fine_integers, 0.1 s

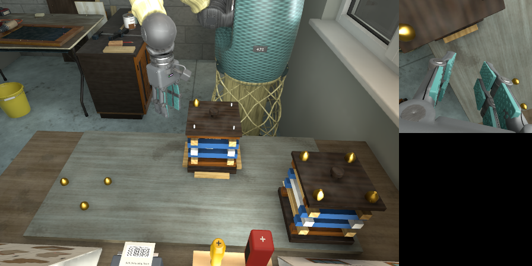R 642 -317 1061, 0 1 -100, 82 -57 -1, 42. Base. Camera 1260 -151 1514, -74 -8 -67, -11 99 0
64207,-31745,106117,-27763,-14421,-44,4174,0,0,0

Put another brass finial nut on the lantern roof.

66902,-35228,103226,-26552,-16718,-33,4174,0,1,3
